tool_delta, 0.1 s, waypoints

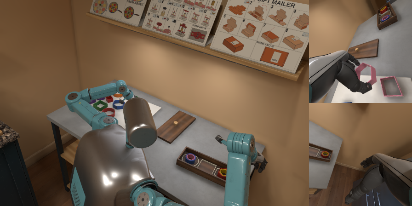R 377 720 637, 0 100 0, 89 0 45, 96, tips 15 -12 123, 21 106 124, 4 106 125. L -48 997 1331, -1 100 0, -99 -1 -11, 41, tips 15 -8 124, 15 -84 125, 6 -45 63. Base. Camera 1110, 3 56 83, 100 -6 0

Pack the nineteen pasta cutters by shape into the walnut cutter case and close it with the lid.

R500500500500500500500 L534452500500500496486t500489500i501510500m500501501 B500500500
